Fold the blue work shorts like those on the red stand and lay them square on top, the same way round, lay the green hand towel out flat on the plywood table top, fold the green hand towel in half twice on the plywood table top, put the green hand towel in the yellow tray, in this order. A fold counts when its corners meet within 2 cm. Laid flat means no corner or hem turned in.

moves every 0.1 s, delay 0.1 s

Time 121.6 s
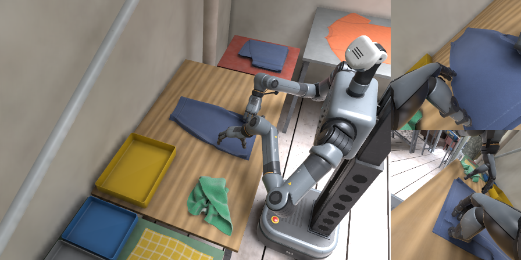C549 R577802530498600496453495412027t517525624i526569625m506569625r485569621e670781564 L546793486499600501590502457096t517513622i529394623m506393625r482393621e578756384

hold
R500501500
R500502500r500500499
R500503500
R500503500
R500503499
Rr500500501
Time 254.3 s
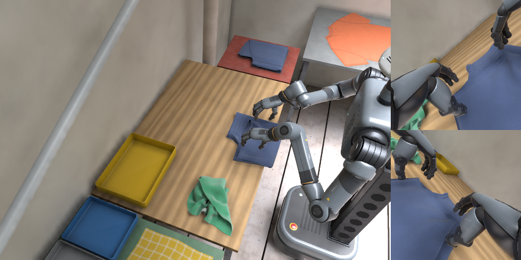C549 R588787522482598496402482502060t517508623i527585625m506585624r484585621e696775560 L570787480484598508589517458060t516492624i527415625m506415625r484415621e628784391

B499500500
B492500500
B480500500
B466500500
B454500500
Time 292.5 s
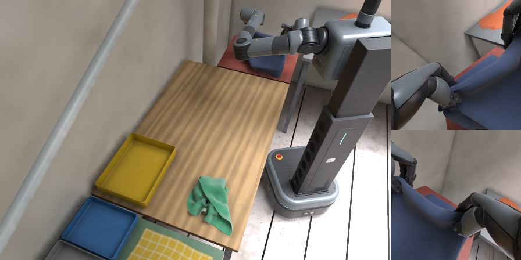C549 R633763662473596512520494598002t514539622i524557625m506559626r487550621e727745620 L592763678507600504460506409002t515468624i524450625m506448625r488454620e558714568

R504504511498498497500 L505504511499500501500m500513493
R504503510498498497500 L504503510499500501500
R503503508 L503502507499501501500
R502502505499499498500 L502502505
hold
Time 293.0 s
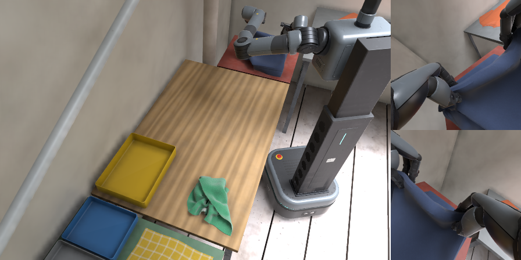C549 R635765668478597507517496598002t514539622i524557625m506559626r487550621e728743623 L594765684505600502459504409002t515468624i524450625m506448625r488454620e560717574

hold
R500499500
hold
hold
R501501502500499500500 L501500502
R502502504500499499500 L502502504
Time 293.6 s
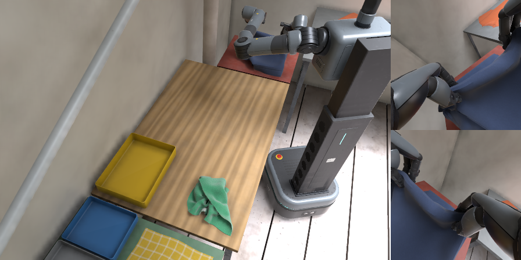C549 R636766668479598507516497599002t514539622i524557625m506559626r487550621e728743623 L595765685505600502459504409002t515468624i524450625m506448625r488454620e561717575

R503503506 L503503506499500501500
R503503508499499499500 L503504507
R504504510499499498500 L503505509
R504505510499498498500 L504506510
R503507510499498498500 L504506510499500501500
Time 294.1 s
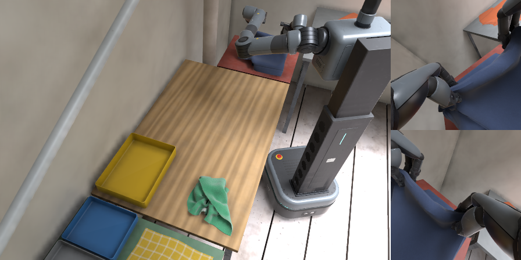C549 R637768673481598505514497599002t514539622i524557625m506559626r487550621e729742624 L596768688504600501459503409002t515468624i524450625m506448625r488454620e563719579

R504507510499499498500 L504507509
R504507510499499498500 L503507509
R504507510499499498500 L504507510500500501500
R503507509500499498500 L503508509
R503508509500499498500 L503508509
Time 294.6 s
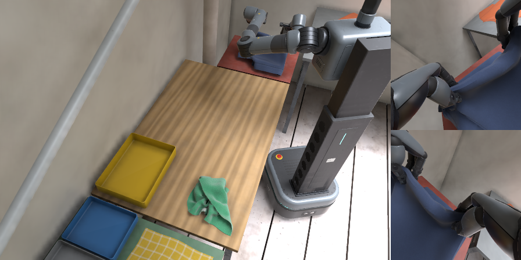C549 R639772678485599503512499599002t514539622i524557625m506559626r487550621e729741625 L598772694503600500459501409002t515468624i524450625m506448625r488454620e566722584

R503508508499499498500 L503508509
R504509508499499498500 L504509508499500501500
R503509508 L503509508
R503509509499498499500e502496503 L503508508
R503509508499498498500e501495504 L503509508499501501500
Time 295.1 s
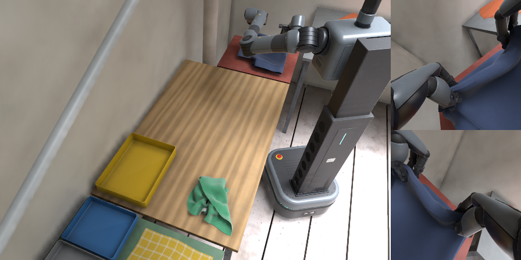C549 R641777682488599502510500599002t514539622i524557625m506559626r487550621e729740625 L600777698502600499459500409002t515468624i524450625m506448625r488454620e570724589

R503509508499499498500 L503509508
R503510507499498498500t508536481 L503509508
R503509507499498498500 L503510507499500501500
R503509507499499498500 L503509507
R502509507498498498500r500499500 L503509507
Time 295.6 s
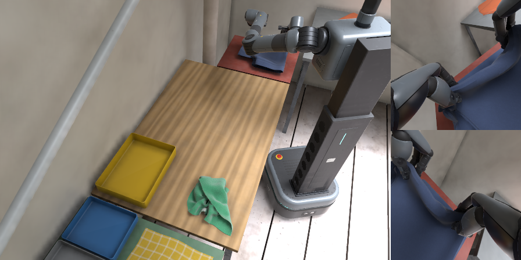C549 R643782687491600499507502600002t514539622i524557625m506559626r487550621e729739626 L602782702500600497458498409002t515468624i524450625m506448625r488454620e574726594

R503510508498498497500 L503510507499501501500
R502510508499498497500 L503510507
R502510507500497498500 L503510508499500501500
R503510507499497498500 L503511507499500501500
R503509507499497497500 L503508507500501501500
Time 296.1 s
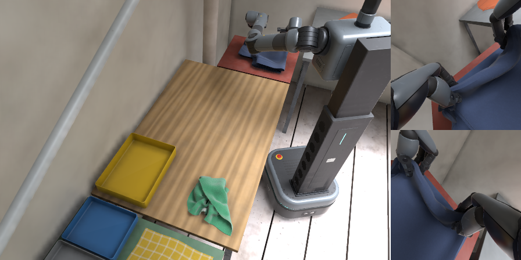C549 R644787691496600496503504600002t514539622i524557625m506559626r487550621e727738627 L603788706499600496458496410002t514468624i524450625m506448625r488454620e579727599

R502508505499497497500 L502507506500501501500
R501506504 L502507504
R501505503500499499500 L501505503500500501500
R501503502500499499500
hold
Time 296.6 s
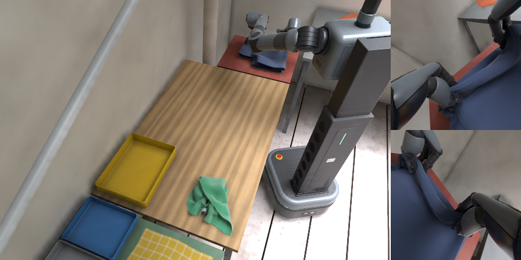C549 R645791693499600495500505600002t514539623i524557625m506559626r487550621e725737627 L604791709497600495457495410002t514468624i524450625m506448625r488454620e583727603

hold
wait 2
R501500501 L500500502
R501500503501500500500 L500500503
L500500504501501499500
R500501503501500499500 L499500504
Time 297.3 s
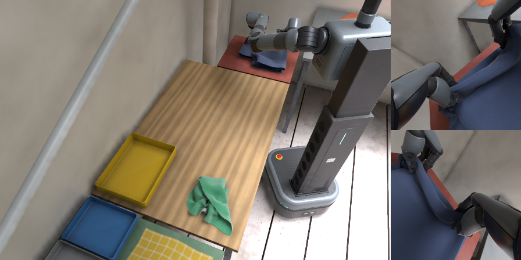C549 R645791694500600495500505600002t514539623i524557625m506559626r487550621e725737627 L604791709497600496457495410002t514468624i524450625m506448625r488454620e584727603

R500500504 L499500504
R500500503 L500500503
L500500502
R501500501
hold
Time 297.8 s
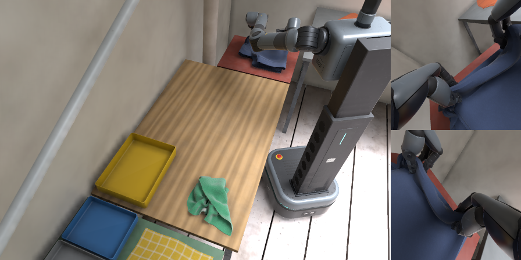C549 R645791695500600496500504600002t514539623i524557625m506559626r487550621e724736628 L604791711498600496456496410002t514468624i524450625m506448625r488454620e585727605

hold
R500501501
hold
hold
R500500502t508535481 L500500502500500499500t508456479m500513493r500503498
R500500504t506522490i499487494m500494496r499507501 L501500504t505470488i499512494m500503496r499494501
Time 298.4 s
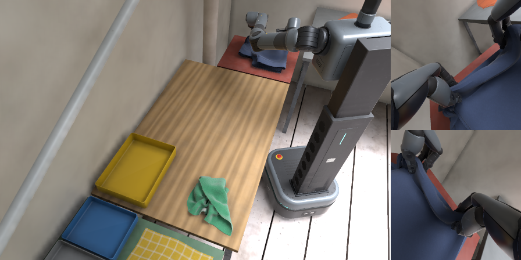C549 R645791695500600496500504600002t514539623i524557625m506559626r487550621e724736628 L604791711498600496456496410002t514468624i524450625m506448625r488454620e585727605

R500500504t503495500i501508500m500510499r498518501 L502500505t503497497i501489500m500484500r498476503
R500500503t503475502i502519500m500515499r497528500 L502500504t502517499i503472500m500474499r497468501
R500500503t503471501i502522500m500521499r498521500 L501499503t502523500i503472499m500477499r497472500
R500499503t501476500i502519499r499511499 L501499503t501523500i502477498m500485499r499487498
R500499503t500491499i501508499m500508499r499506499 L501500502t500510500i501492499m500494500r500495499
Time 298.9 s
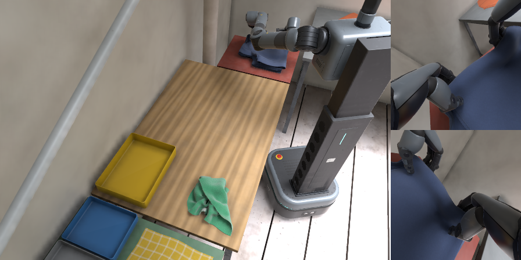C549 R645791697500600496500504600037t517520624i526573625m506574625r485575622e724735628 L605791713499600496456496410037t516479624i526426625m506425625r485424622e587726606

R499499502t500499500i500502500m500502500 L502500502t500502500i500499500
R500500502 L502499503
R500500503 L501499503
R500500503 L501500502t500499500i500501500
R500499503 L501500502
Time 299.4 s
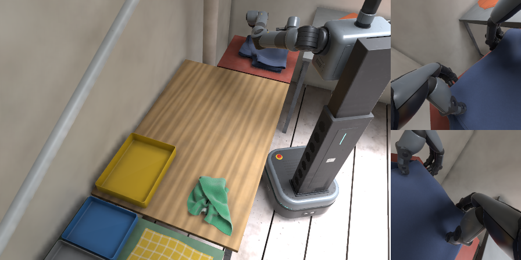C549 R645791699500600496500504600053t517512624i527581625m506582624r484581621e723735628 L605791715499600496456496410053t517488624i527418624m506419625r484419621e588726608

R500499503 L501499503
R500499503 L501499503
R500500502 L502500502
R501500502 L502500502
R500499502 L501499502
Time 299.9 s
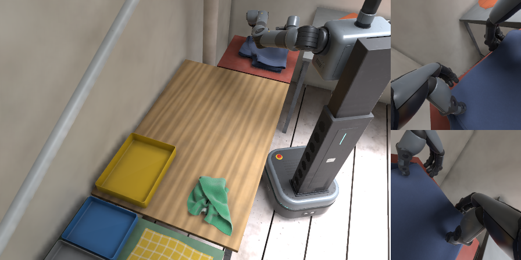C549 R645791700500600496500504600053t517512624i527581625m506582624r484581621e722734629 L606791716499600496456496410052t517488623i527419624m506419625r484419621e590725609

R500499502 L500499502
hold
hold
hold
R500499504t500502500i500499500r500496500 L501498502t500495500i500505500m500505500r500505500
R501498508501500500500t500508500i500496500m500498500r500495500 L502496504
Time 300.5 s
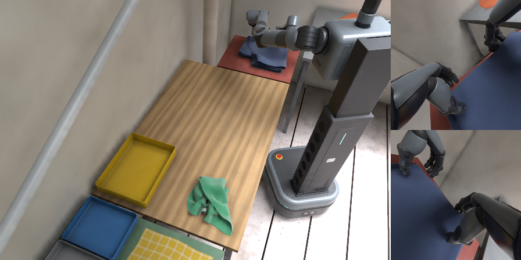C549 R645791701500600496500504600053t517512624i527581625m506582624r484581621e721734629 L606791717499600496456496410052t517488623i527419624m506419625r484419621e591725610

R501495509502499500500t500503500i500498500r500498500 L502491504502500500500t500495500i500505500m500505500r500505500
R501490508503499501500t500506500i500497500m500498500r500497500 L501487503503500499500t500496500i500504500m500504500r500504500
R501483504504498501500t500498500i500499500m500498500r500501500 L500482500504499498500t500498500i500501500m500501500
R500478500505498500500e511496505 L499480498505499498500t501487498i499507499m500504499
R500477498506497500500e513496506 L499480496506499498500t500499500i500501500m500501500
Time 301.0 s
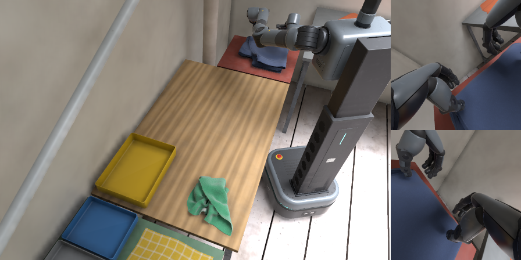C549 R645786705500600500498500600044t517518624i526578625m506579624r485577621e722732630 L607785719500600500457500410039t517481624i526425624m506425625r485426621e589724609

R500478497505497501500e513497504 L497482493505499498500t500490498i500506499m500504499
R500484492503497501500 L495486487504500499500t499505501i500498501m500500501
R499489487501497500500 L493490482
R499493484 L492493478501500499500e479499478
R498494484500498500500 L492494478501500499500
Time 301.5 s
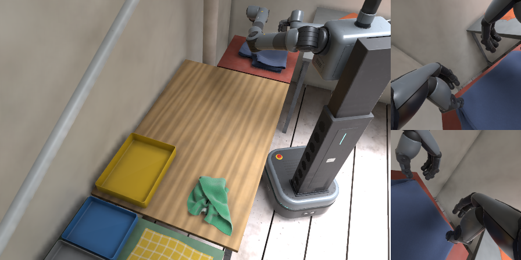C549 R645776702499600508493492599046t517515624i526578625m506578624r485578621e729732632 L605777713503600508458509410033t517477623i526428625m506427625r485426621e579726600

R499496483500498500500 L491496478501500499500
R499496483500498500500 L492496478501500499500
R499497483499498500500 L492497477
R498498483 L492497477501501499500
R498498483500499499500 L492498478
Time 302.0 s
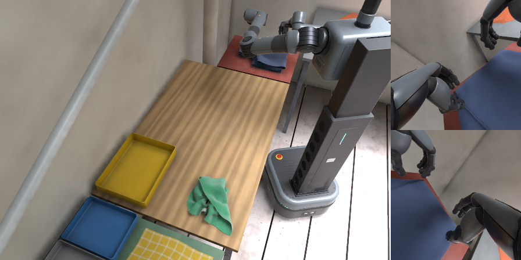C549 R644774693498600508489492599046t517515624i526578625m506578624r485578621e732734630 L600774701504599511458511410036t516480624i526427625m506427625r485426621e569725588

R497498482500498499500 L492499478
R497499482500498500500e504501499 L492499478501500500500
R498499483500498500500 L492499477
R498499483500498500500 L492499477501500499500
R497500482500497500500 L492500477501500499500
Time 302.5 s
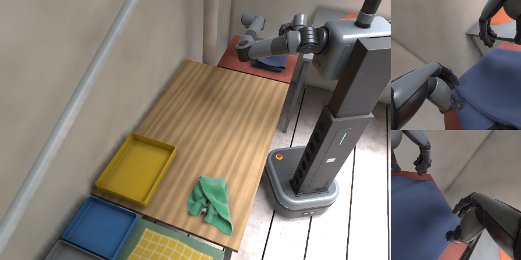C549 R643773683499600508486492599046t517515624i526578625m506578624r485578621e734736629 L595773689505599513458514410036t516480624i526427625m506427625r485426621e563723575

R496500482500496500500 L492501477501500499500
R497500482499496500500 L492501477502500499500
R497500482499496500500 L493501477
R496499481500496500500 L493502477501500499500
R495500481500496500500 L493503478502500499500
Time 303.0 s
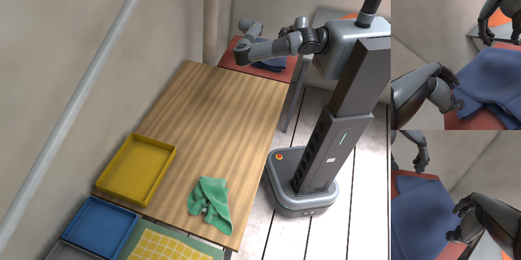C549 R641773674498600507479493598046t517515624i526578625m506578624r485578621e735738627 L591774677507599516458517411036t516480624i526427625m506427625r485426621e558718562

R495501481500496500500 L493503478
R496500482500497500500 L494503479501501499500
R496499485500497500500e500500500 L494503481
R497500488 L496503486501500500500
R498500492500498500500 L497503490
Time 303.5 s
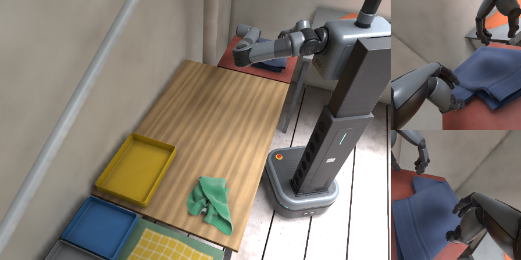C549 R638773664497600507473492596046t517515624i526578625m506578624r485578621e735740626 L587775666508598518458520412036t516480624i526427625m506427625r485426621e556712551

R499500496
R500500499
hold
hold
R498500499500498500500t500495500i501506500m500505500r499506500 L499499500
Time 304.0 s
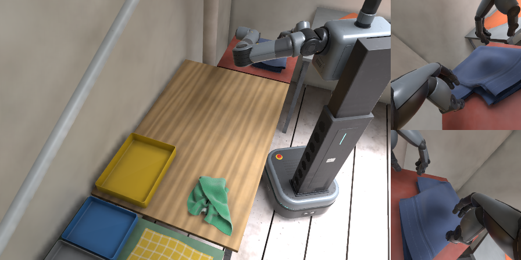C549 R637773662497600507471492595046t517515624i526578625m506578624r485578621e736740626 L586776663508598519458521412036t516480624i526427625m506427625r485426621e555710549

R496500498500496499500t500489500i501511500m500511500r499511500 L497499500
R494501497499493499500t500484500i501516500m500516500r499516500 L496499501e499495502
R492502496499491500500t500484500i501515500m500516500r499514500 L495498501
R491503496499489500500i501510500r499510500 L494497501
R490503495499487499500 L494498501500500499500
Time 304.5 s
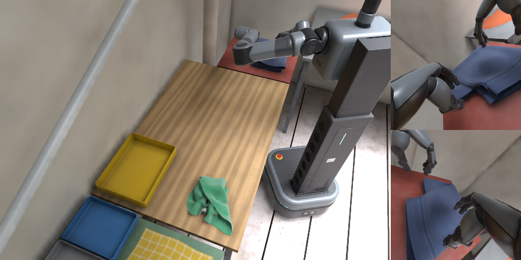C549 R635774661498600506462493592078t517499624i528594625m506594625r483594621e735739626 L584775663508598519458521412036t516480624i526427625m506427625r485426621e555708549

R489504494499487499500 L494498501
R489505494499487500500 L494497501
R490505494499487500500 L494497501
R490505495499488500500 L495497501
R490505495499488500500 L495497500
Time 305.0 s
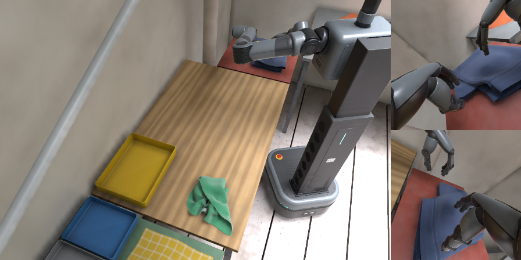C549 R629776658498600504441496581088t517494624i528599625m506599625r483599621e735737628 L581774664509598519458521411036t516480624i526427625m506427625r485426621e555707549

R490506494499487500500 L494497500
R490506493499488499500e497494505 L494497500500501500500
R489507493499489499500 L495496500500503499500
R489508493499489499500 L495496499
R490508494499489500500 L496496499501502500500
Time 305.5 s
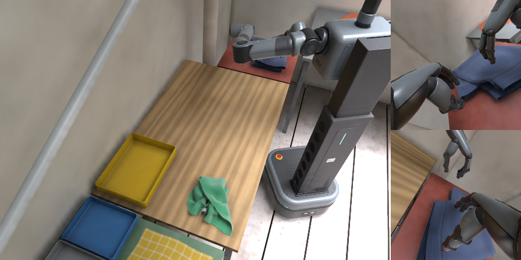C549 R623780654499600501424498565088t517495624i528599625m506599625r483599621e733735630 L578772664510598519457521412036t516480624i526427625m506427625r485426621e555706550

R491509494499489500500 L496497499501503500500
R492510494500489499500 L496497499501503500500
R494512496500490499500 L496497499500503500500
R496513498499492500500 L497499499500502500500
R498514499499494500500 L497499500500502500500
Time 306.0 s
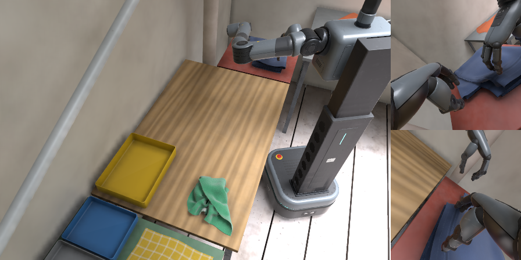C549 R619785652500600500413500549088t517495624i528599625m506599625r483599621e730733630 L576771664511597519453522415036t516480624i526427625m506427625r485426621e555706549

R499514499500496500500 L497500499500502500500
R499513499500497500500
R500512499500498500500 L499500500500501499500
R500509499
R500507500500499500500 L500500500500501500500
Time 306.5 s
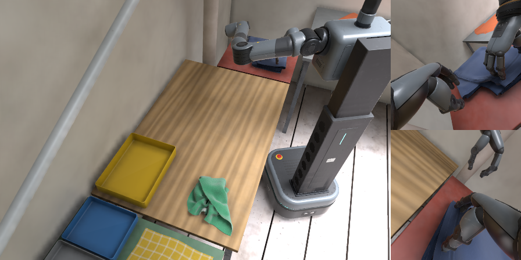C549 R618792651500600500409501542088t517495624i528599625m506599624r483599621e729735630 L574771664512597520450523416036t516480624i526427625m506427625r485426621e555708549

hold
Ri500499500
hold
Ri500498500
R502503500
R502504500501500501500i500497501
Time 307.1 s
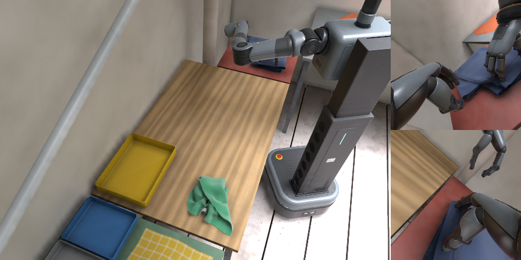C549 R617793651499600500409500541089t517494624i528600624m506600624r483599621e728735629 L574771664512597519449523417036t516480624i526427625m506427625r485426621e555708549

R502505500501501502500m500499501
R502505500501501502500
R501504500501500502500
Ri500498500m500499500
R501503500500500500500
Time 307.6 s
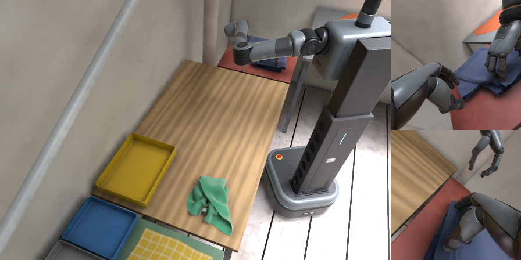C549 R618795651495600502409494541088t517494624i528599625m506599625r483599621e731737628 L574771664512597519449523417036t516480624i526427625m506427625r485426621e555708549

R500503501
R499503501m500500499
R497503501
R496503502
R495502502
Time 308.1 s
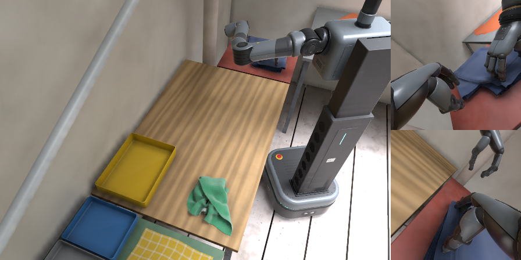C549 R617795651495600502409494541089t517493623i528598625m506598624r483599621e730737628 L575771664512597519449523417036t516480624i526427625m506427625r485426621e555708549

R495502502t500502500i500500501
R495503502t500503500i500501500m500501500
R495502501
R494502501
R494502502t500504501m500502501
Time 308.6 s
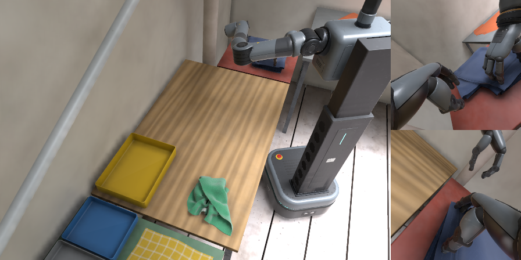C549 R614795652495600502409495541089t517493623i528598625m506598624r483599621e727737628 L575771664512597519449523417036t516480624i526427625m506427625r485426621e555708549

R495502502
Ri500501500
Rt500504501m500502500
R499502500t500505502i500501500
hold
Rt500505501
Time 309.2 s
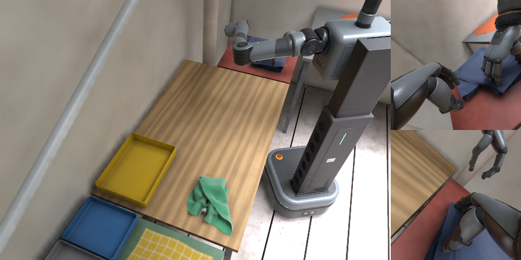C549 R613795652495600502409495541089t517493623i528599625m506599625r483599621e725737628 L575771664512597519449523417036t516480624i526427625m506427625r485426621e555708549

Rm500503500
Rt500503501i500499500m500501500r500496500
Rt500508502i500495501m500498500r501494500
R499500501t501520503i499489502m500494500 L499502500501500499500
R500496501t501535502i499481502m500490500 L499504499503500498500
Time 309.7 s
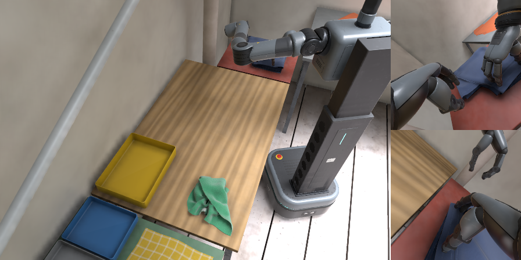C549 R613795652495600502409495541087t516494624i528598625m506598625r483595621e725737628 L574771664512597519449523417036t516480624i526427625m506427625r485426621e555708549

R500492500500501500500t502541498i498478501m500489500 L499507498505500497500
R500488500500502500500t502531494i499483499m500491499r500498500 L498509496506500496500
R502484500500504500500t502523491i498479495m500486498r500496500 L497511494508500496500e506518488
R504482500500505500500t502522488i498473492m500470496r501491500 L496513491510500495500e509523485
R505484499500506500500t498479503i500503500m500490501r501484500 L496514490510500494500
